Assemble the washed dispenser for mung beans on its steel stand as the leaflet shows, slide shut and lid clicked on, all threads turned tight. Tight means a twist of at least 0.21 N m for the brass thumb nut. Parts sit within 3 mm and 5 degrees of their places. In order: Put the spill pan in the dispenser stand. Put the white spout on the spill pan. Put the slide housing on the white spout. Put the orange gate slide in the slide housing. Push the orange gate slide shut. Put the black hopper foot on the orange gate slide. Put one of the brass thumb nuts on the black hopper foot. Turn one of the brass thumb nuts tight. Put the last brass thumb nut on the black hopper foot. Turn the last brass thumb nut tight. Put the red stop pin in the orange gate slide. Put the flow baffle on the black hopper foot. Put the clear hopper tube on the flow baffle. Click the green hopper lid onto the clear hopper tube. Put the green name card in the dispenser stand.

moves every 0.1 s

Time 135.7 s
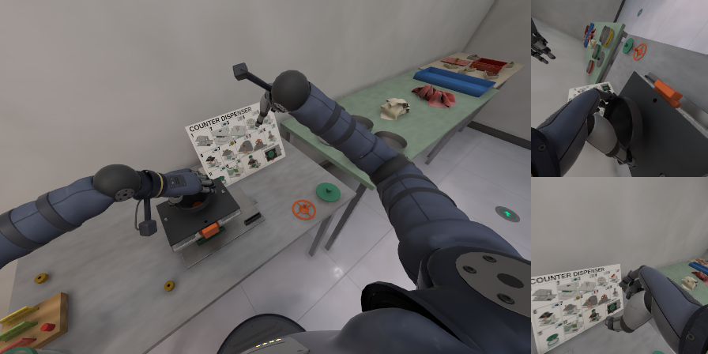C547 R494571380464587535522471593043t515507624i515587625m506544574r490540566l478539559e574581327 L443615332483593533413502451096t510516621i522389622m506392625r489395621l472400605e373571250 E479547

L499499502
L499497502
L498496501
hold
Lt492469503i498527507r502507502
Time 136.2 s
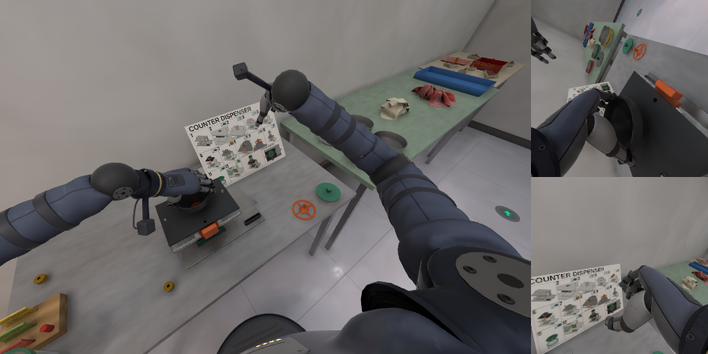C547 R494571380464587535522471593043t515507624i515587625m506544574r490540566l478539559e573580326 L442614331483593532413501451096t510516621i522389622m506392625r489395621l472400605e373571249 E479547

hold
L499497501
hold
L499498500r502506501
L499499500
L499500500
L499501500
L499502500
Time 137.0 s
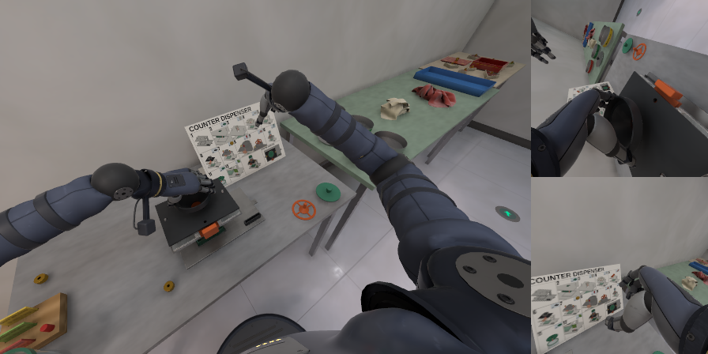C547 R494571380464587535522471593043t515507624i515587625m506544574r490540566l478539559e573581326 L442614331483593532413501451096t510516621i522388622m506392625r489395622l472400605e373571249 E479547

L498504500t493469503
L498505501
L498505501
L499505501
hold
hold
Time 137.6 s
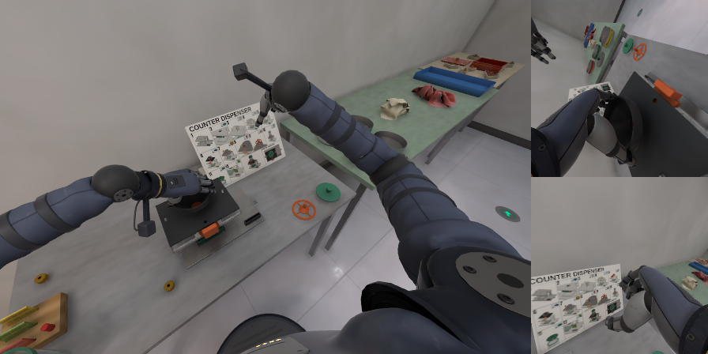C547 R494571380464587535522471593043t515507624i515587625m506544574r490540566l478539559e573581326 L442615331483593533413502451096t510516621i522388622m506392625r489395622l472400605e373571249 E479547

L498504502
L498501502t494469503
L498499501
L499498501
L499496501
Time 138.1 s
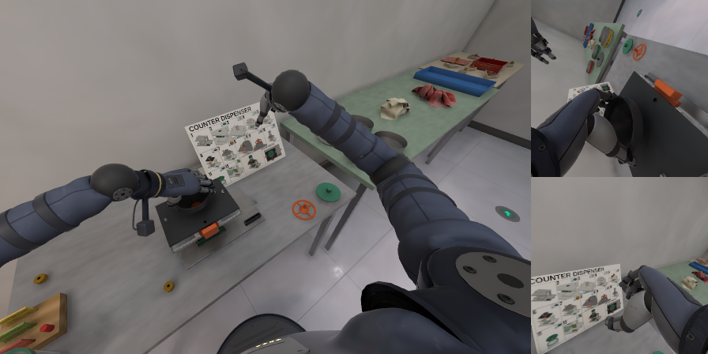C547 R494571380464587535522471593043t515507624i515587625m506544574r490540566l478539559e574580326 L442614331483593532413501452096t511515621i522388622m506392625r489395622l472400605e373571249 E479547

L499496501500500501500
hold
L500499501
L499500501
L499502500
L499503500
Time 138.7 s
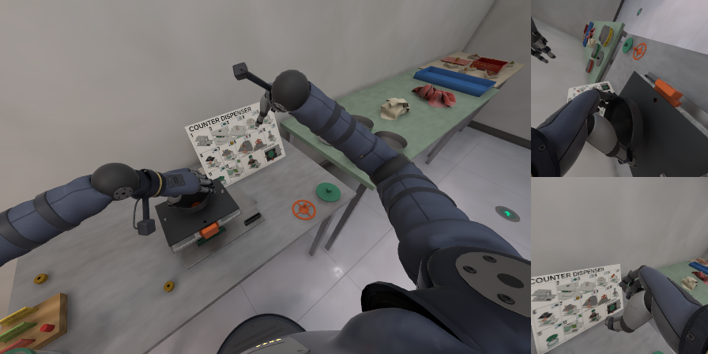C547 R494571380464587535522471593043t515507624i515587625m506544574r490540566l478539559e573580326 L442614331483593532413501451096t511515621i523388622m506392625r489395622l472400605e373571249 E479547

L499503501
L499504501
hold
hold
Lt496470503i497529507r501507502
hold
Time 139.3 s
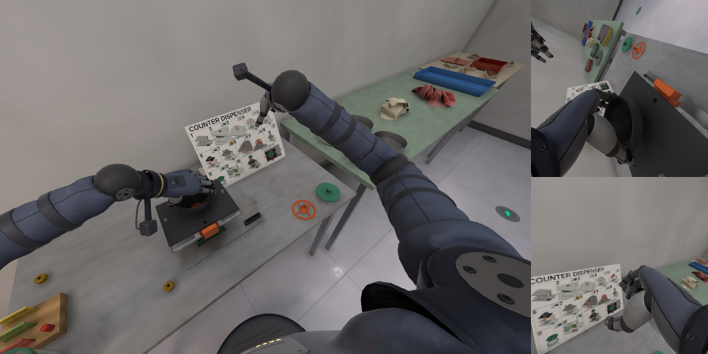C547 R494571380464587535522471593043t515507624i515587625m506544574r490540566l478539559e573581326 L442615332482593532413500451096t510515621i522388622m506392625r489394622l472400605e373571250 E479547

hold
L499501501
L499499501
L499498501
hold
Lt496470503r501506501
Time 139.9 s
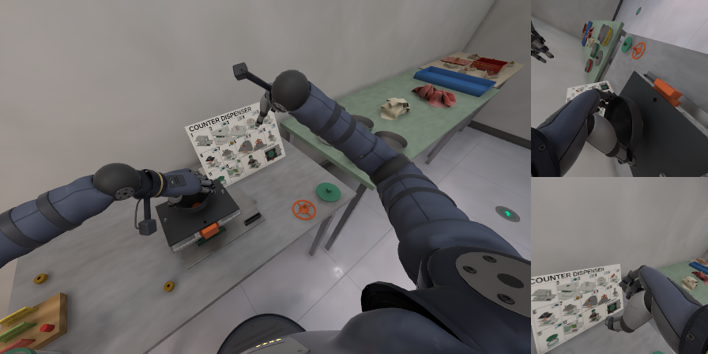C547 R494571380464587535522471593043t515507624i515587625m506544574r490540566l478539559e573580326 L442615331482593532413500451096t511515621i522389622m506392625r489394622l472400605e373571250 E479547

L500500500
L500502501
L500504501
hold
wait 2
L499502501
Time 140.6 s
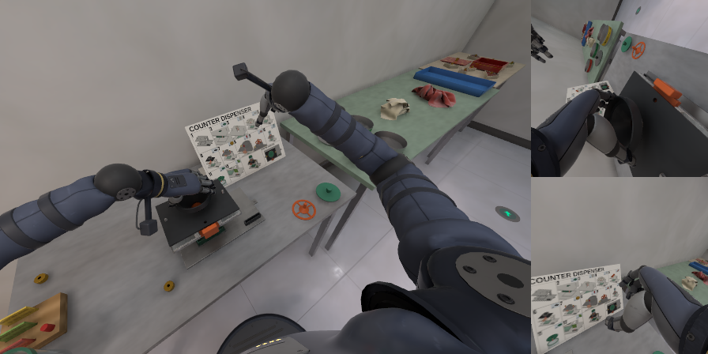C547 R494571380464587535522471593043t515507624i515587625m506544574r490540566l478539559e573581326 L442615332482593532413500451096t511515621i522389622m506392625r489394622l472400605e373572250 E479547

L500500501
L500499501
L500498500
L500498500501500499500
hold
L500500501501500500500
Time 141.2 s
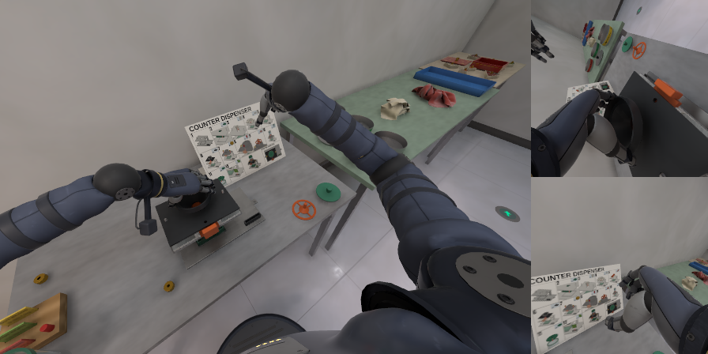C547 R494571380464587535522471593043t515507624i515587625m506544574r490540566l478539559e574580326 L442615331482593532413500450096t511515621i522389622m506392625r489394622l472400605e373571250 E479547

L500501500
L501502500t497470503m499518501e500499500
L500503500e500498500
L500504500
hold
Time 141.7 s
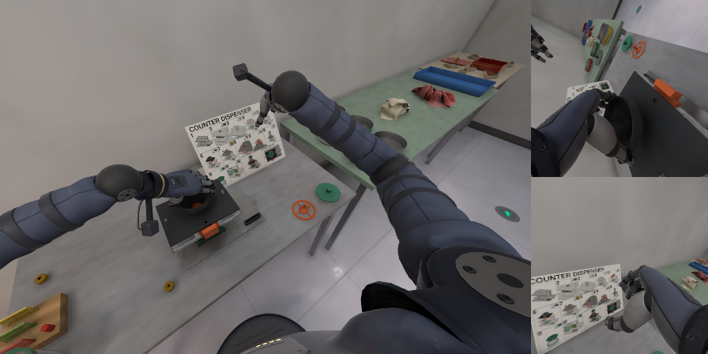C547 R494571380464587535522471593043t515507624i515587625m506544574r490540566l478539559e573581326 L442616332481593532413499450096t510515621i522389622m506392625r489394622l472400605e373571250 E479547

hold
L499503501
hold
L499502500
L500500500
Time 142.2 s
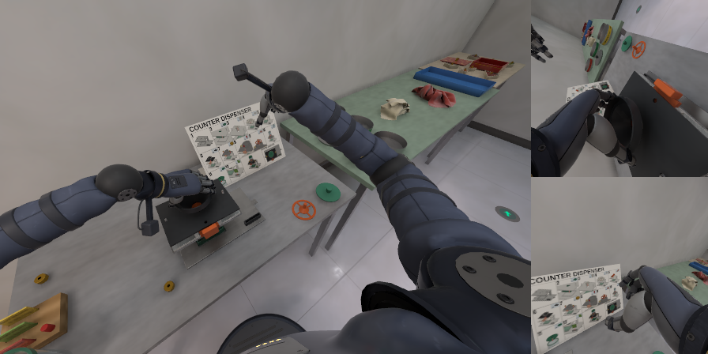C547 R494571380464587535522471593043t515507624i515587625m506544574r490540566l478539559e573581326 L442616332481593532413499450096t510515621i522389622m506392625r489394622l472400605e373571250 E479547

L500498500500500500500
L500496500
L500496500500501500500
L500497499
hold
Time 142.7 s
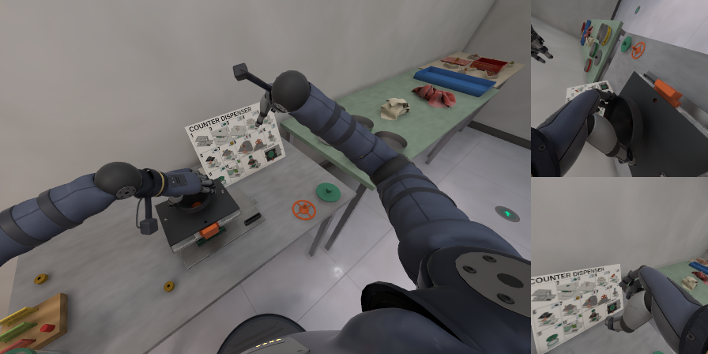C547 R494571380464587535522471593043t515507624i515587625m506544574r490540566l478539559e574581326 L443615331481593531413499451096t512515622i522389622m506391625r489394622l472400605e374570250 E479547

L500500500
L500501500
L500502500
L500502499501500499500
L500502499
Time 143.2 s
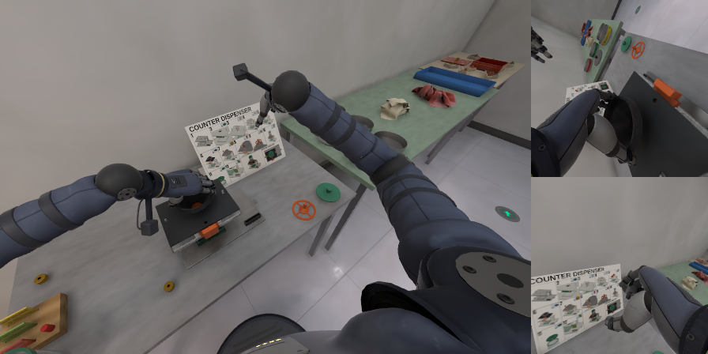C547 R494571380464587535522471593043t515507624i515587625m506544574r490540566l478539559e574581326 L442615331481593531413499451096t511515622i522389622m506391625r489394622l472400605e373571250 E479547

L500503500501500499500
hold
hold
hold
L500502500
L500501500501499499500
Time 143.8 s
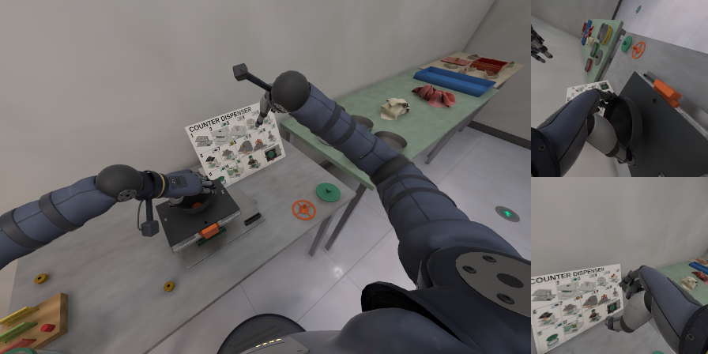C547 R494571380464587535522471593043t515507624i515587625m506544574r490540566l478539559e574581326 L443616331481593532413499450096t510514621i522389622m506391625r489394622l472400605e373571250 E479547

Lt498471503
L500501500501499499500
hold
L499501501500499499500t500472504r501507502
L499501501500498499500
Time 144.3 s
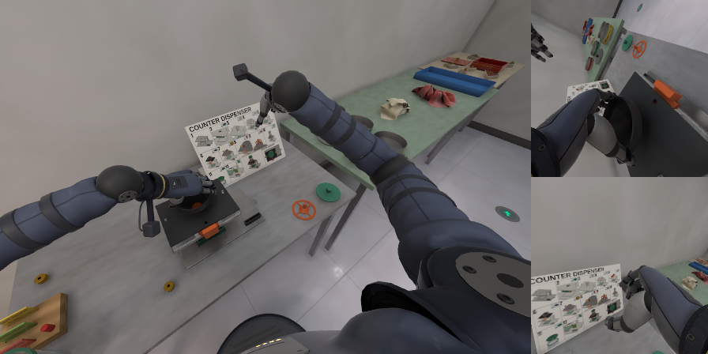C547 R494571380464587535522471593043t515507624i515587625m506544574r490540566l478539559e574581326 L443616331481593531414499449096t509514621i522389622m506391625r489393622l472400605e373571250 E479547

L500502501
hold
hold
Lt501471504
hold
L499501501t504477505i497521506m500514502r500505501
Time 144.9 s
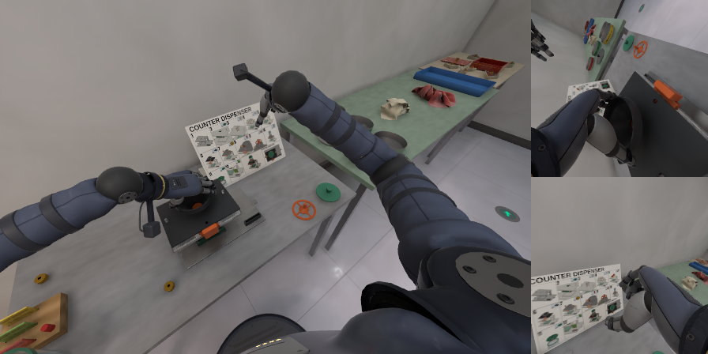C547 R494571380464587535522471593043t515507624i515587625m506544574r490540566l478539559e574581326 L443616331482593532414501448096t510515621i522389622m506392625r489394622l472400605e373572250 E479547

Lt499493502i499507503m500505501r500502500
L500500501t499501500i500499500m500499500r500499500l500499499
L500499501t499501499i500499499m500498498r500497499l500498498
L500498500t499501499i500497498m500496497r500496498l500496498
Lt499502499i499494496m500495497r500495497l500495497
